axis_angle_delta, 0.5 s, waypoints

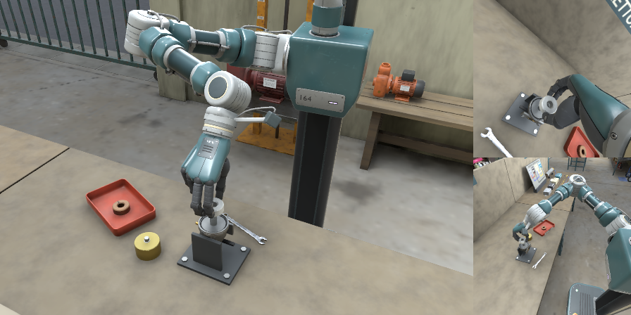R 573 -96 159, 1 0 -100, 100 -5 0, 36, tips 15 21 124, 24 72 125, 6 71 125, -10 42 56, -22 42 51. Camera 1126 169 686, -77 -30 -56, -37 93 1

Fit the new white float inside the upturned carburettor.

position: 0.0 0.0 -1.0; gripper: 2.1; thumb: 0.1 1.0 -0.2; index: -0.1 -0.5 0.0; middle: 0.0 -0.5 -0.1; ring: 0.0 0.0 0.0; little: 0.0 0.0 0.0
